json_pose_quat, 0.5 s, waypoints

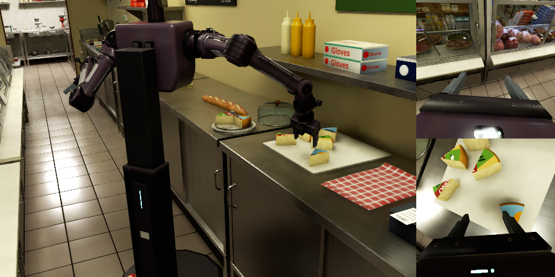R 190 -595 101, 50 9 -86, -21 -95 -22, 76. L 114 628 252, -43 70 -57, 85 52 0, 89. Base. Camera -1421 -1027 688, 83 46 -33, 47 -88 -5
{"right": {"position": [0.190, -0.595, 0.101], "rotation": [0.082, -0.956, 0.131, -0.250], "gripper": 0.076}, "left": {"position": [0.114, 0.628, 0.252], "rotation": [0.404, -0.433, -0.773, -0.228], "gripper": 0.089}, "base": [0.000, 0.000, 0.000]}

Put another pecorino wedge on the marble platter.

{"right": {"position": [0.140, -0.663, 0.094], "rotation": [0.002, -0.954, 0.002, -0.299]}, "left": {"position": [0.113, 0.627, 0.252]}}
